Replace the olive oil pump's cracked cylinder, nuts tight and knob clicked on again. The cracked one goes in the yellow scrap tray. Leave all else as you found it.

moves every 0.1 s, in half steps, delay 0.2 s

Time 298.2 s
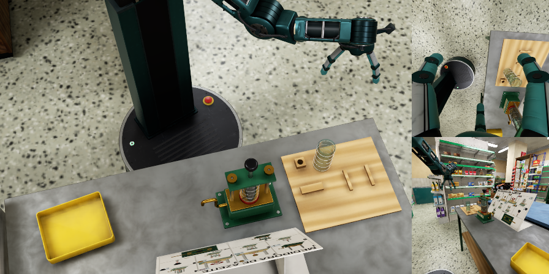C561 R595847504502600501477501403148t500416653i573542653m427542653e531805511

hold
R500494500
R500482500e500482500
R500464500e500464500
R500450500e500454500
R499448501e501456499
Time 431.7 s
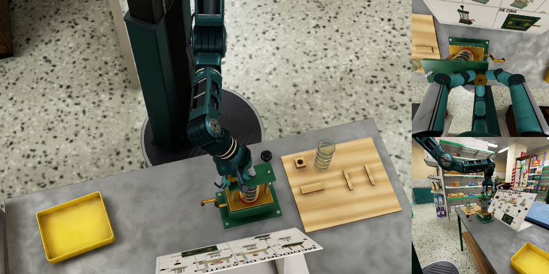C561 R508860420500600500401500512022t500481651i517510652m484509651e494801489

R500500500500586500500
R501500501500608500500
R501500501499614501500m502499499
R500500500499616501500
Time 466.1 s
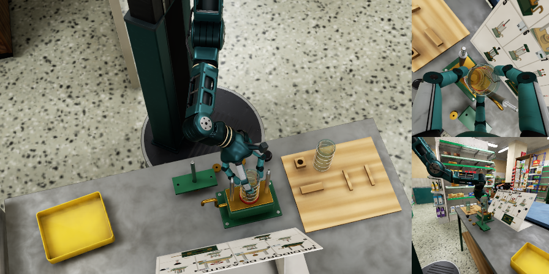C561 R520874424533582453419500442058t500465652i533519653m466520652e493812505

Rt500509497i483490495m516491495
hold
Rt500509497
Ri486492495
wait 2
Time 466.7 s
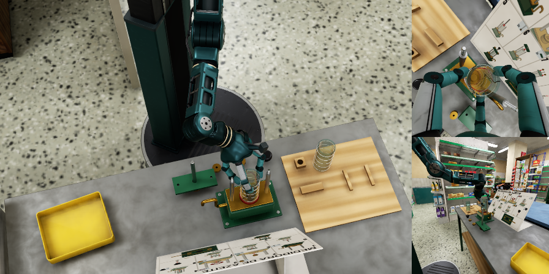C561 R520874424533582454419500442054t500467652i531518652m468518652e493812505

R501484499512500508500
R501468499523500516500
R501454496519500515500
R499450504510502507500i487492496m511494497
R494446527503512503500
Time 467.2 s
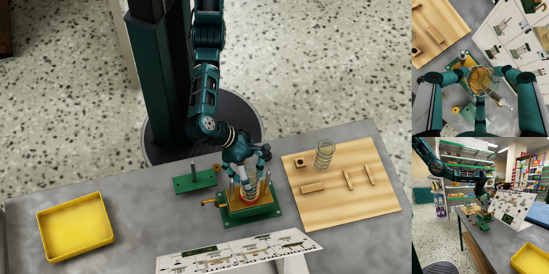C561 R520870424527589462419500442052t500467652i530517652m470517652e494810501

R486446553500524500500
R480452563499532499500
R474458558499536499500
R463464540500538500500
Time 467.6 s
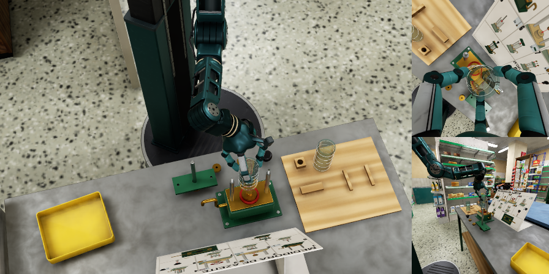C561 R518861429522590462414500449052t500467652i530517652m470517652e494814508

R454468520500538500500t500510497i488491496
R449472505500538500500i488491496
R446474499500538500500i488491496
R445474495500538500500i488491496
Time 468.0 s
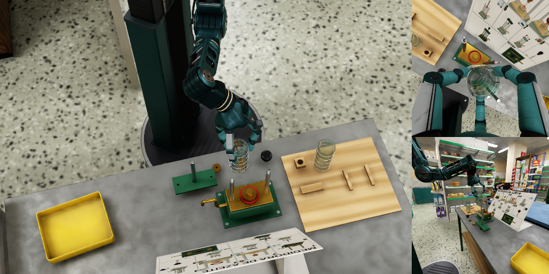C561 R509852438510590457403500477052t500467652i530517652m470517652e494819522

R442476495500538500500i488491496
R437478494500538500500i488491496m510494497
R433480493500538500500i488490496
R427484487500538500500i489490496
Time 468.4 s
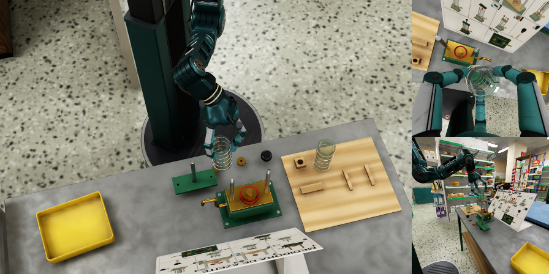C561 R498847437499590456400500502052t500467652i530517652m470517652e492820523

R422486485499538501500i489490496
R417490483499538501500i489490496
R412492481499538501500i489490496
R406496478500538500500i489490496
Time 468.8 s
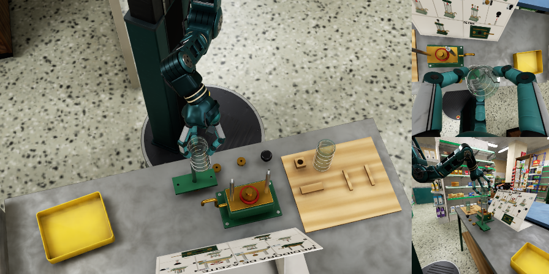C561 R483844434488590458404500529052t500467652i530517652m470517652e490819522

R403498478500538500500i489490496
R400498475499538501500i489489496
R399500474499538501500i489489496
R399500474499538501500i489489496
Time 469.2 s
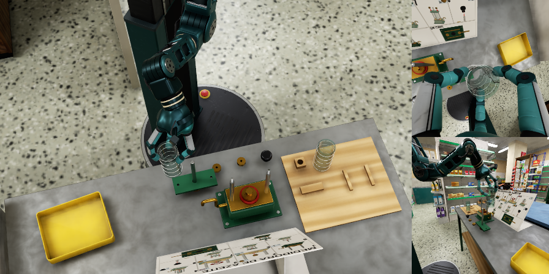C561 R461843429476590464418501557052t500467652i530517652m470517652e483816516

R400500475501538501500i489489496
R400498475501538501500i489489496m509494497
R399498474499538501500i489489496
R399500474499538501500i489489496
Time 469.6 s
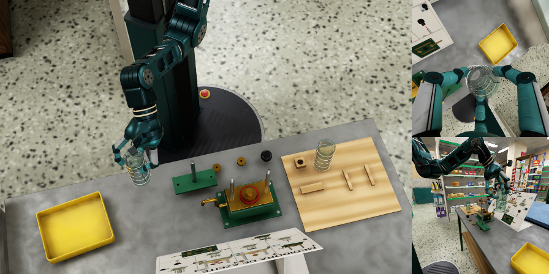C561 R441844424467590471434500575052t500467652i530517652m470517652e478813510

R403500475499538501500i489489496
R414498478499532501500i489489496
R427498482499526501500i489489496m509494497
R447498486500520500500i489488496m509494497
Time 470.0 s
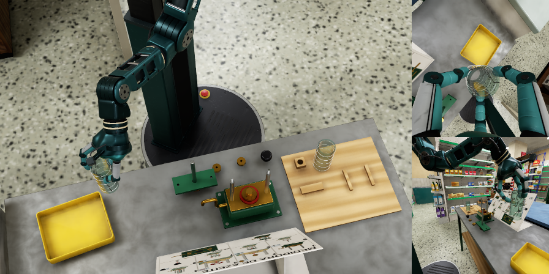C561 R418844419460590483460500592052t500467652i530517652m470517652e467803499

R464498491500514500500i490488496m508494497
R483498495t500511497i490488496
R496498499499502501500i490488496
Ri490488496
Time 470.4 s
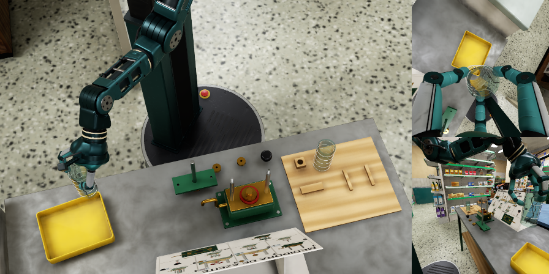C561 R407844416458590488473500596052t500467652i530517652m470517652e462797495

Ri490488496
Ri490488496m508495498
Ri490488496
R491498497501504501500i490488496
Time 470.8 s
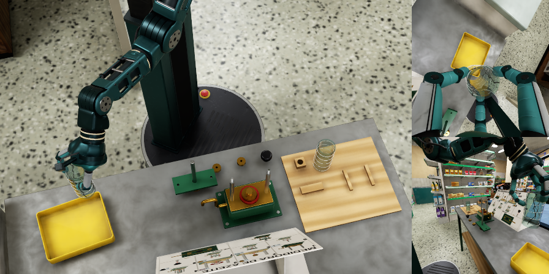C561 R407844416458590488473500596052t500467652i530517652m470517652e463797495

R474498495503510503500i490488496m508495497
R464498491503512503500i490488496m508495497
R467500494503510503500i490487496
R479498497501508501500i490487496m507495498
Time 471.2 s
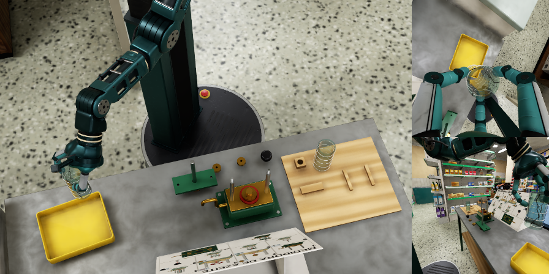C561 R402844415456590492479498598052t500467652i530517652m470517652e460793492

Rt501511496i490487496m507495498
R499496499i490487496m507495498
Ri490487496m507495498
Ri490487496m507495498
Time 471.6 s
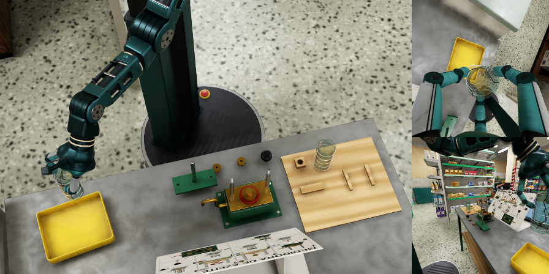C561 R399844414455589494482497598052t500467652i530517652m470517652e459790490

R501500501i490487496m507495498
R501502501i490487496m507495498
R501512501i490487496m507495498e500514500
R500524500i490487496m507495498e500526500
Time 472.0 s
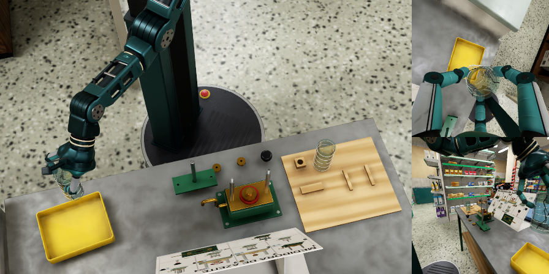C561 R400844414455589494482497598052t500467652i530517652m470517652e459790490

R501538501i490487496m507495498e500538500
R500546500i490487496m507495498e500540500
R500552500i490487496m507495498e500542500
R500546500i490487496m507495498e500542500
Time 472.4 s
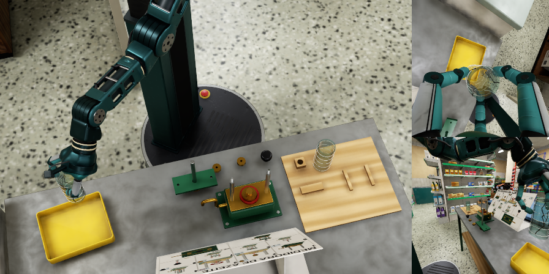C561 R400852414455589494482497598052t500467652i530517652m470517652e459797490

R500540500i490487496m507495498e500542500
R501538501i490487496m507495498e500542500
R501536501i490487496m507495498e500542500
R500536500i490487496m507495498e500542500
